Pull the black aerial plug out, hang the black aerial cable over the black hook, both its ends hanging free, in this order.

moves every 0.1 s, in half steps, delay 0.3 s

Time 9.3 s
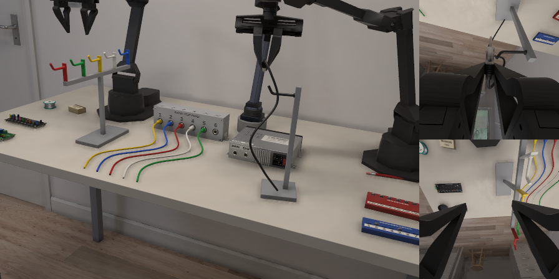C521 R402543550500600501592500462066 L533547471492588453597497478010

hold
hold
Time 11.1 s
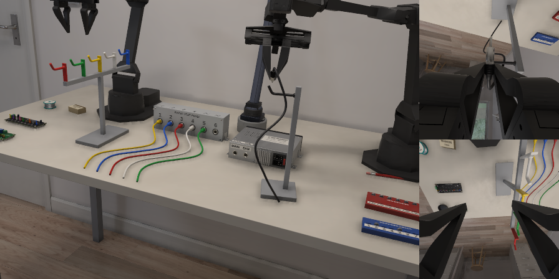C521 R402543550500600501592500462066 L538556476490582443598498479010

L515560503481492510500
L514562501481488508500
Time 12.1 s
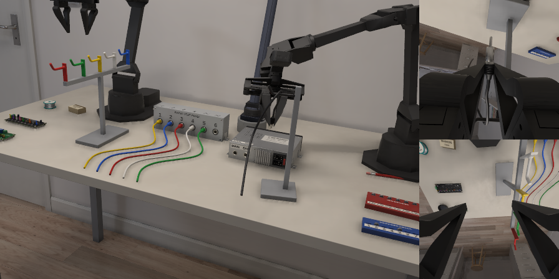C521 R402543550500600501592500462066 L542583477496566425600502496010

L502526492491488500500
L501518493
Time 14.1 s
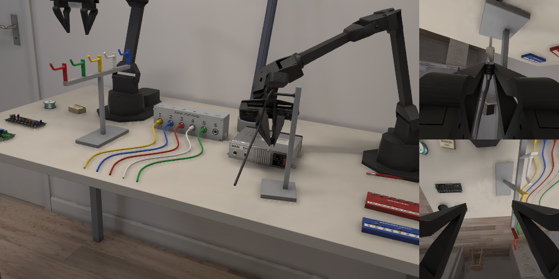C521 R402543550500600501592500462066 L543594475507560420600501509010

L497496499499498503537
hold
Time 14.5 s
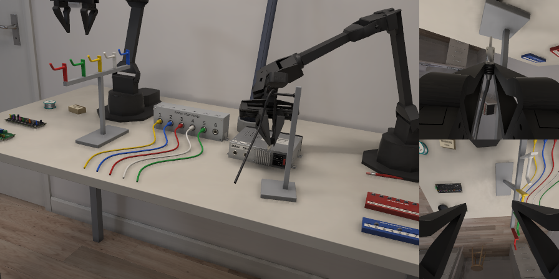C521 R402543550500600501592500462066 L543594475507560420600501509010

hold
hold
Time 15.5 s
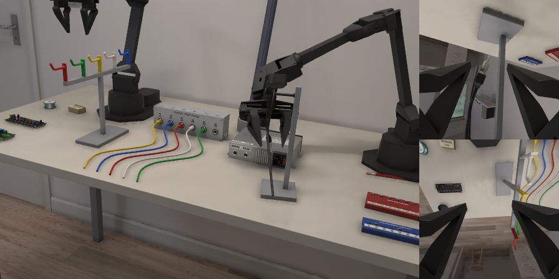C521 R402543550500600501592500462066 L543596478509564424600498510057

L492412552520500512500
L494434531
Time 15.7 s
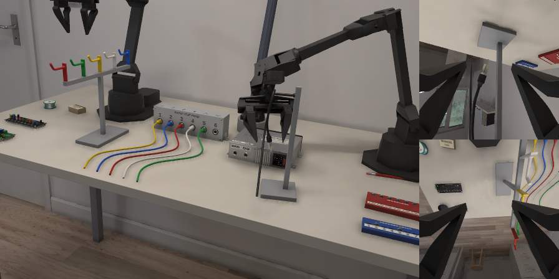C521 R402543550500600501592500462066 L543594484510570429599496510066

hold
L495458507
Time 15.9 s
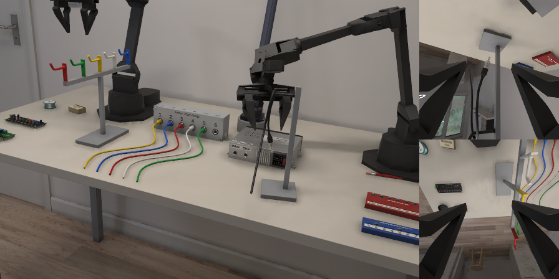C521 R402543550500600501592500462066 L542588490509576435599497509066

L496460505502500512500
hold
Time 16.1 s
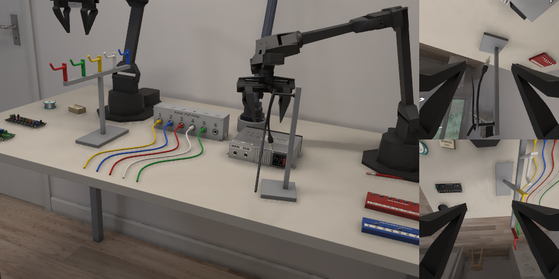C521 R402543550500600501592500462066 L541585493509579439599496509066

hold
hold
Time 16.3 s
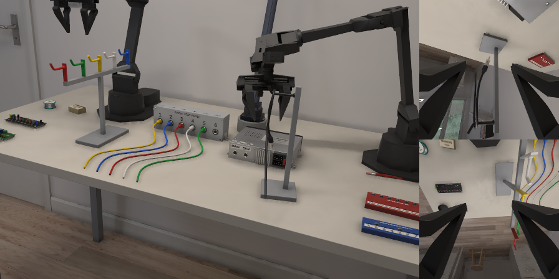C521 R402543550500600501592500462066 L541584494509579439599496510066

hold
hold
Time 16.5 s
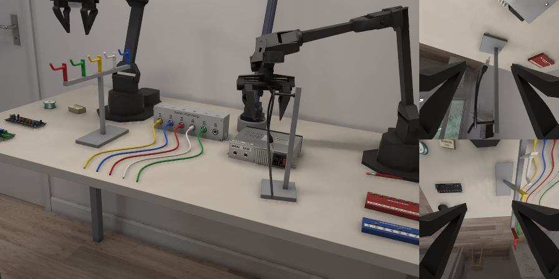C521 R402543550500600501592500462066 L541584494509579439599496510066

hold
hold
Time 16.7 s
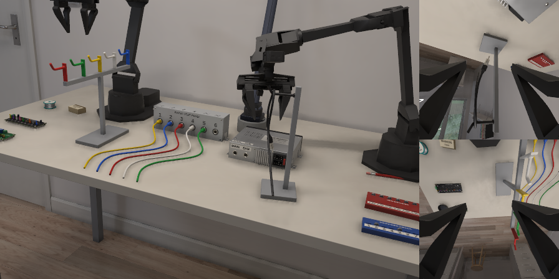C521 R402543550500600501592500462066 L541584494509579439599497510066

hold
hold
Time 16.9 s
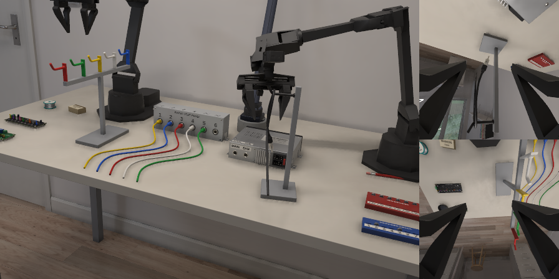C521 R402543550500600501592500462066 L541584494509579439599497510066

hold
hold
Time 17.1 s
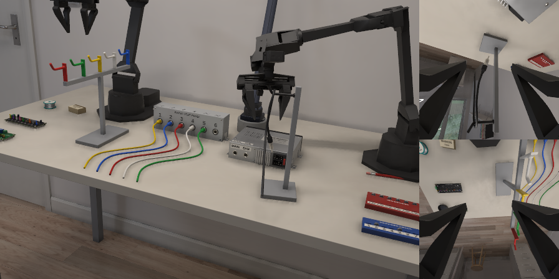C521 R402543550500600501592500462066 L541584494509579439599497510066

hold
hold
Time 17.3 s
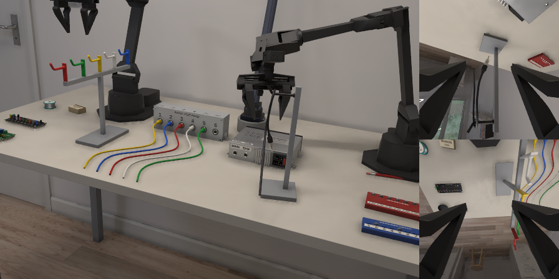C521 R402543550500600501592500462066 L541584494509579439599497510066

hold
hold
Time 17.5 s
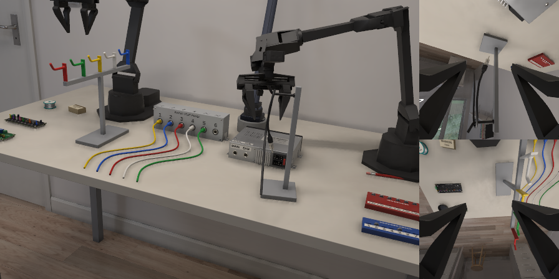C521 R402543550500600501592500462066 L541584494509579439599497510066

hold
L496466502
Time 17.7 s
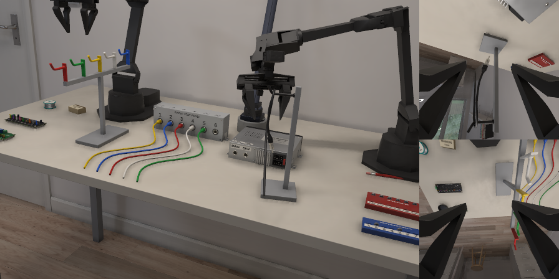C521 R402543550500600501592500462066 L541584494508579439599497510066

hold
hold
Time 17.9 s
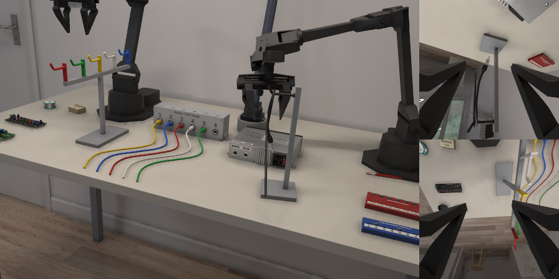C521 R402543550500600501592500462066 L541584494508579439599497510066

hold
hold
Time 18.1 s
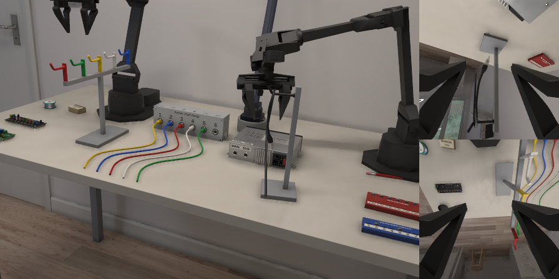C521 R402543550500600501592500462066 L541584494508579439599497510066

hold
hold
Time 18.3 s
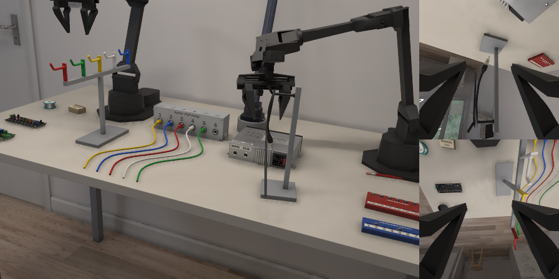C521 R402543550500600501592500462066 L541584494508579439599497510066

hold
hold
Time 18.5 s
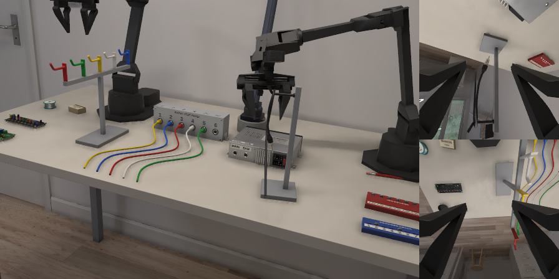C521 R402543550500600501592500462066 L541584494508579439599497510066

done
